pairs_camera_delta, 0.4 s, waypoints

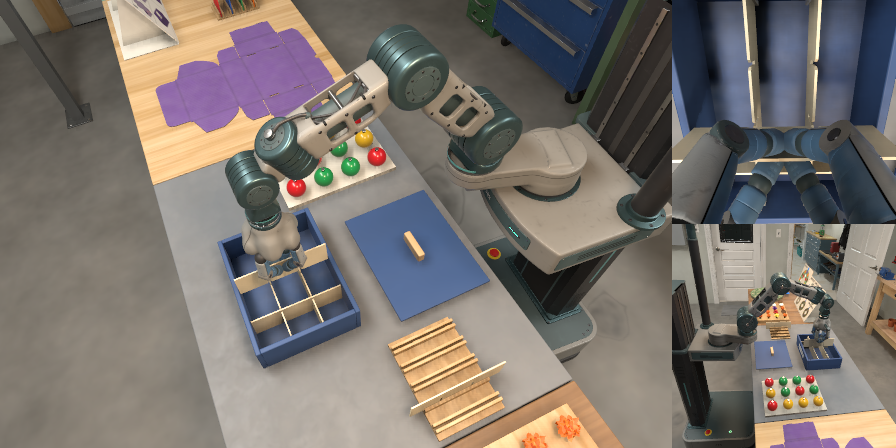R -111 79 942, 7 56 82, 92 27 -27, 4, tips 0 -10 157, 11 0 157, 0 12 157, -13 0 156. Base. Camera 931, -7 -57 -82

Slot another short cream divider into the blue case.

position x=+2 y=+20 z=+29 grip=-4 thumb thumb_x=+0 thumb_y=+15 thumb_z=-9 index index_x=-23 index_y=+0 index_z=-15 middle middle_x=+0 middle_y=-23 middle_z=-14 ring ring_x=+21 ring_y=+0 ring_z=-13 | base forward=+0 left=+0 turn_left=+0.0
